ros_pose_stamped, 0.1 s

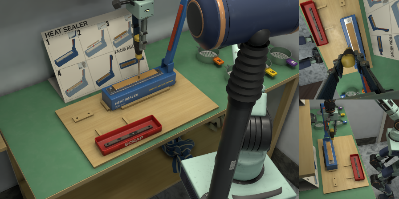R 564 151 1041, 0 0 -100, 97 24 0, 31. Camera -561 508 1806, 70 -25 -66, -32 -95 2
pose: {position: {x: 0.5638, y: 0.1509, z: 1.0413}, orientation: {x: 0.617, y: 0.787, z: 0.000, w: 0.001}}
gripper: {position: 0.0309}

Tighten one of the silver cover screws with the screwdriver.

pose: {position: {x: 0.5637, y: 0.1871, z: 1.0401}, orientation: {x: 0.415, y: 0.910, z: 0.001, w: 0.003}}
gripper: {position: 0.0000}
